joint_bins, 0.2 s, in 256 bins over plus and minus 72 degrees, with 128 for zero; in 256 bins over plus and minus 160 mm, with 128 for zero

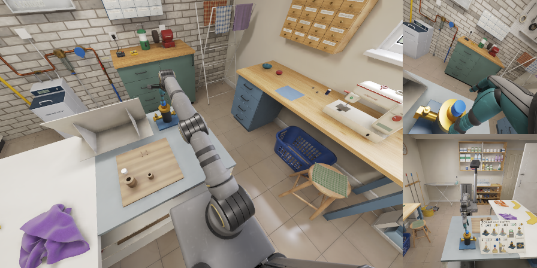R joints -5 60 -15 31 18 50 13, 734 31 208, 8 22 -97, 97 -24 3, 52, tips 13 -6 105, 13 82 106, 5 37 62. Torso joints 577. Base. Head -26 50. Camera 10 125 695, 58 -28 -77, -44 -90 0

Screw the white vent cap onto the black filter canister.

124 113 129 154 127 118 126 166 128 129 128 128 127 128 127 128 129 128 128 128 128 128 128
